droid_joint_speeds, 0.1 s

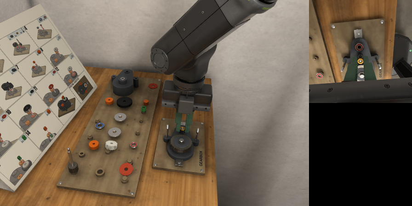R joints -11 38 101 0 41 53, 487 19 48, 0 0 -100, -67 -74 0, 12. Torso joints 495. Camera 128 360 498, 65 -45 -61, -56 -83 2

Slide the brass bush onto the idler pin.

[0.00, 0.09, 0.03, 0.00, -0.12, 0.00, 0.94, 0.000]
